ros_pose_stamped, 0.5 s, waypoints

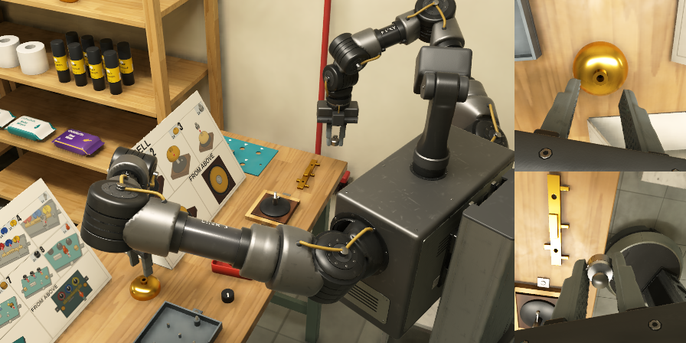R 484 -286 991, 0 0 -100, -74 -67 0, 23. L 528 367 932, 0 0 -100, 100 4 0, 40. Base. Camera -363 864 1929, 57 -57 -59, -71 -71 -1
right_pose: {position: {x: 0.4836, y: -0.2863, z: 0.9913}, orientation: {x: -0.915, y: 0.403, z: -0.002, w: 0.000}}
right_gripper: {position: 0.0235}
left_pose: {position: {x: 0.5278, y: 0.3668, z: 0.9317}, orientation: {x: 0.693, y: 0.721, z: 0.001, w: 0.002}}
left_gripper: {position: 0.0400}
base: {forward: 0.0000, left: 0.0000, turn_left: 0.000}

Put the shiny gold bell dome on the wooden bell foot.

right_pose: {position: {x: 0.4837, y: -0.2861, z: 0.9914}, orientation: {x: -0.915, y: 0.403, z: -0.002, w: 0.000}}
right_gripper: {position: 0.0000}
left_pose: {position: {x: 0.5287, y: 0.3659, z: 0.8983}, orientation: {x: 0.693, y: 0.721, z: 0.001, w: 0.002}}
left_gripper: {position: 0.0340}
